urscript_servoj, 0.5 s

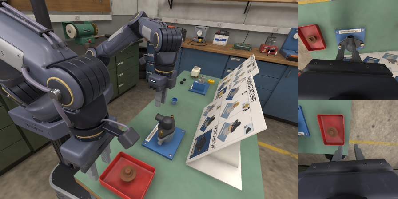R joints 15 23 7 89 -25 68 1, 478 -336 171, 0 0 -100, 0 -100 0, 36. L joints -13 57 40 61 -47 88 -147, 534 -38 193, 0 0 -100, 31 95 0, 22. Torso joints 530. Camera 642 -484 493, -28 80 -54, 93 36 6
servoj([0.2588, 0.3937, 0.1272, 1.5458, -0.4284, 1.1840, 0.0163]) # right
rq_move(172) # right
servoj([-0.2247, 0.9868, 0.6984, 1.0705, -0.8265, 1.5347, -2.5611]) # left
rq_move(205) # left
set_torso([0.530])

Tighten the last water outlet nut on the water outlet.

servoj([0.2587, 0.3954, 0.1269, 1.5442, -0.4290, 1.1841, 0.0163]) # right
servoj([-0.1108, 0.7639, 0.7088, 1.2874, -0.7254, 1.5272, -2.3677]) # left
